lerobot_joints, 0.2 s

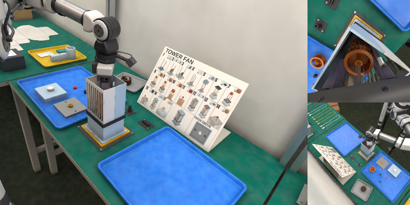R joints -51 97 93 140 88 82 -34, 537 -102 186, 1 0 -100, -81 -58 -1, 56. Torso joints 682. Base. Camera 36 -550 607, 74 38 -56, 52 -84 13
{"j1.pos": -50.8, "j2.pos": 97.2, "j3.pos": 93.3, "j4.pos": 140.0, "j5.pos": 88.2, "j6.pos": 82.4, "j7.pos": -34.3, "grip.pos": 51, "t1.pos": 682.2, "forward.pos": 0.0, "left.pos": 0.0, "turn_left.pos": 0.0}

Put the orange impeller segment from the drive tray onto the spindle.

{"j1.pos": -50.7, "j2.pos": 97.1, "j3.pos": 93.7, "j4.pos": 139.9, "j5.pos": 88.6, "j6.pos": 82.3, "j7.pos": -34.3, "grip.pos": 65, "t1.pos": 682.1, "forward.pos": -0.1, "left.pos": 0.1, "turn_left.pos": 0.0}
